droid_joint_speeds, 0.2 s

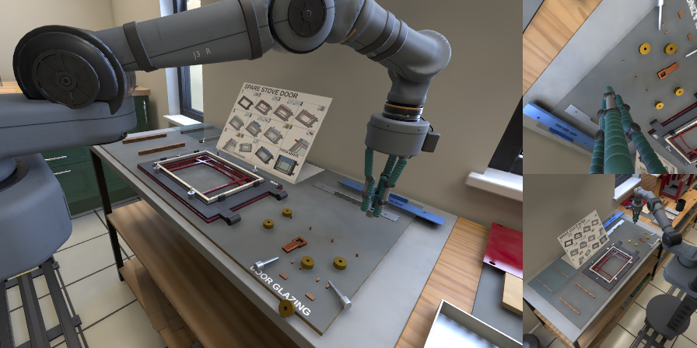R joints 0 30 65 44 -24 85 35, 653 -262 97, 0 0 -100, -100 1 0, 16. Torso joints 787. Base. Camera 125 -403 385, 67 61 -43, 70 -72 7

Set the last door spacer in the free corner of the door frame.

[0.01, -0.01, 0.00, -0.01, 0.00, 0.00, 0.00, 1.00, 0.000, 0.000, 0.214, 0.00]
